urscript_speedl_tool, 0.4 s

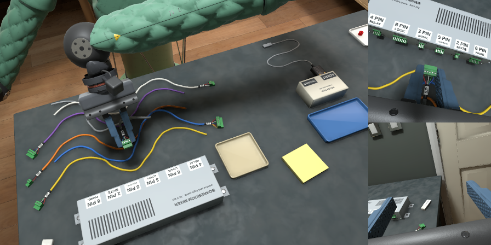R -488 436 295, 49 7 -87, -87 -1 -50, 110. L -155 542 329, 24 81 -53, -91 0 -41, 19. Camera 644, -4 83 56, 100 4 0

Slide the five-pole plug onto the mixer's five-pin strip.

speedl(in_tool([0.000, -0.001, 0.001, 0.00, 0.00, 0.00]), a=5) # right
rq_move(0) # right
speedl(in_tool([-0.027, 0.019, 0.063, -0.04, 0.14, 0.03]), a=5) # left
rq_move(255) # left
